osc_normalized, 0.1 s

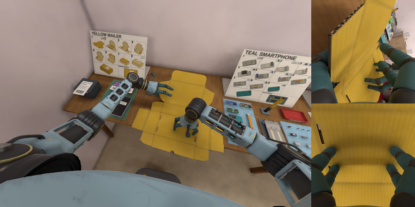R 412 -88 13, 2 0 -100, 4 100 0, 90, tips 19 -53 131, 19 53 131, -19 53 131, -19 -54 131. L 577 42 100, 14 -90 -42, -39 -44 81, 55, tips 19 35 131, 19 -35 131, -19 -38 131, -19 35 131. Base. Head 12 55. Camera 131 24 628, 56 11 -82, 21 -98 0

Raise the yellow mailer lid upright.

[-0.003, 0.001, 0.003, -0.001, -0.045, -0.006, -0.61, 0.000, 0.000, 0.000, 0.000, 0.000, 0.000, 0.000, 0.000, 0.000, 0.000, 0.000, 0.000, -0.041, -0.002, 0.035, 0.006, -0.068, -0.038, 0.01, 0.000, 0.000, 0.000, 0.000, 0.000, 0.000, 0.000, 0.000, 0.000, 0.000, 0.000, 0.000, 0.000, 0.000, 0.000, 0.000, 0.000]
